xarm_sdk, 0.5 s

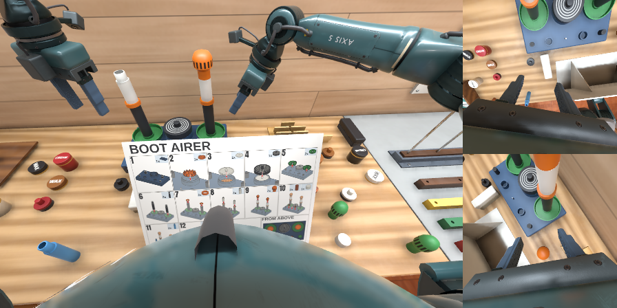R 557 -49 236, 15 41 -90, 94 -34 0, 70. L 459 282 302, 0 0 -100, -38 -93 0, 62. Base. Head -3 49. Camera 107 -5 531, 65 -4 -76, -6 -100 0
right.set_servo_cartesian([557.0, -49.5, 236.2, 179.7, -26.0, 70.3])
right.set_gripper_position(543)
left.set_servo_cartesian([459.3, 282.4, 301.5, -179.8, 0.2, -22.2])
left.set_gripper_position(481)
base.move(0.0, 0.0, 0.0)
head.move(-3.4, 49.3)

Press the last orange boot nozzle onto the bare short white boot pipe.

right.set_servo_cartesian([520.2, -96.8, 132.1, 179.8, -28.4, 88.0])
left.set_servo_cartesian([459.3, 282.3, 301.5, -179.7, 0.2, -22.2])
base.move(0.0, 0.1, 0.0)
head.move(-3.4, 49.2)
